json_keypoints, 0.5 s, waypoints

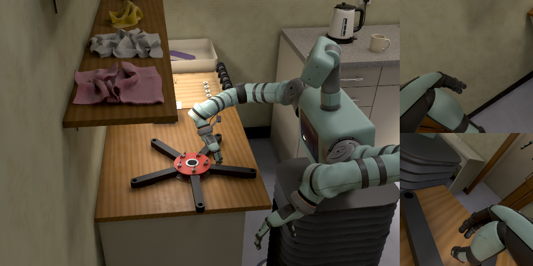R 410 -176 96, -16 -2 -99, -20 98 1, 23, tips 13 21 104, 20 57 105, 5 58 105. L 361 470 311, 0 0 -100, -98 -18 0, 81, tips 13 10 103, 18 -89 104, 3 -90 105. Base. Camera 643 1219 1123, -10 -84 -54, -99 12 0
{"right": {"points": [429.5, -173.5, 214.9, 414.8, -197.7, 96.3, 406.1, -155.2, 96.6], "thumb": [12.7, 21.3, 104.3], "index": [20.0, 57.1, 105.0], "middle": [5.3, 57.5, 105.1]}, "left": {"points": [361.2, 469.4, 431.1, 311.3, 460.6, 311.3, 410.3, 478.6, 311.0], "thumb": [12.7, 10.4, 103.3], "index": [17.8, -89.1, 104.3], "middle": [3.4, -89.5, 105.2]}, "base": [0.0, 0.0, 0.000]}

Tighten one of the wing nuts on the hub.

{"right": {"points": [495.7, -183.3, 205.4, 505.9, -201.0, 85.4, 483.9, -166.6, 85.4], "thumb": [12.8, 22.5, 103.9], "index": [20.0, 55.9, 105.0], "middle": [5.3, 55.6, 105.0]}, "left": {"points": [360.3, 471.0, 431.0, 311.0, 461.6, 310.9, 410.1, 478.7, 311.0], "thumb": [12.7, 10.3, 103.3], "index": [17.8, -89.0, 104.3], "middle": [3.4, -89.5, 105.3]}, "base": [0.0, 1.0, 0.000]}
